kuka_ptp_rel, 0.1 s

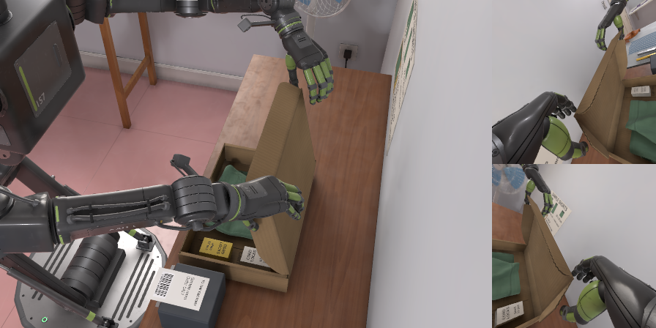R joints 104 46 -108 78 124 -33 -28, 636 -182 276, 21 21 -96, 68 68 29, 60, tips 15 10 124, 21 84 125, 4 85 125, -13 85 122, -26 81 111. L joints 71 40 -51 77 85 -59 -19, 638 179 278, 20 -20 -96, -68 68 -29, 61, tips 15 -9 124, 21 -84 125, 4 -85 125, -12 -85 122, -28 -87 109. Torso joints 411. Base. Camera 734 -757 1041, -17 66 -73, 97 25 0

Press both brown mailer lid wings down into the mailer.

R: PTP_REL {A1 0.07, A2 -0.04, A3 -0.24, A4 0.41, A5 -0.31, A6 0.38, A7 0.49}
R: GRIP(60.3)
L: PTP_REL {A1 -0.17, A2 0.14, A3 -0.02, A4 0.41, A5 -0.12, A6 0.11, A7 0.27}
L: GRIP(61.1)
